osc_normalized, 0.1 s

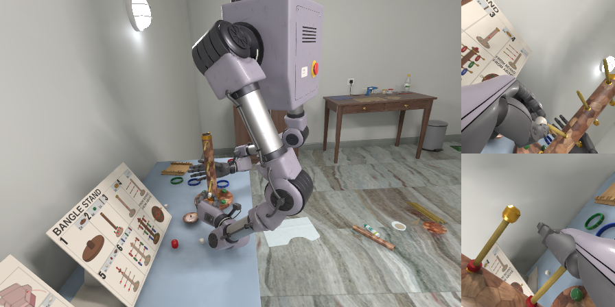R 396 -94 877, -6 100 0, 100 6 0, 28, tips 55 104 74, 30 140 101, 5 154 102, -20 144 98, -44 123 85. L 269 45 872, 53 -85 0, -82 -51 -26, 9, tips 16 -34 124, 21 -58 125, 5 -57 125, -12 -43 56, -28 -40 51. Base. Camera -292 719 1380, 51 -78 -36, -85 -53 -7

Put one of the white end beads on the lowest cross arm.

[-0.002, 0.005, 0.000, 0.000, 0.000, 0.000, 0.41, 0.000, 0.000, 0.000, 0.000, 0.000, 0.000, 0.000, 0.000, 0.000, 0.000, 0.000, 0.000, 0.000, 0.000, 0.000, 0.013, -0.008, 0.000, 0.000, 0.000, 0.000, 1.00, 0.000, 0.000, 0.000, 0.000, 0.000, 0.000, 0.000, 0.000, 0.000, 0.000, 0.000, 0.000, 0.000, 0.000, 0.000, 0.000, 0.000, 0.000]
